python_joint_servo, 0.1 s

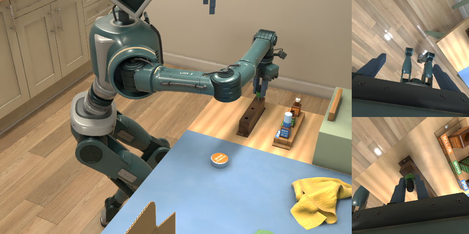R joints 97 36 -87 90 -84 97 -159, 501 -169 887, 0 0 -100, 54 -84 0, 23. L joints 151 37 -117 96 -43 99 -128, 377 177 1100, 0 0 -100, 0 -100 0, 110. Torso joints 249. Base. Camera -10 -1495 1687, 12 83 -55, 99 -15 0
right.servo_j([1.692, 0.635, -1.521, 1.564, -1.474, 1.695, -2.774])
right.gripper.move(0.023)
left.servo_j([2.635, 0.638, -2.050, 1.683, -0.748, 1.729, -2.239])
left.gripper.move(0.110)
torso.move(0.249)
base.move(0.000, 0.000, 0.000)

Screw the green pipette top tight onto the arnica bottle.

right.servo_j([1.768, 0.614, -1.482, 1.505, -1.420, 1.785, -2.726])
right.gripper.move(0.000)
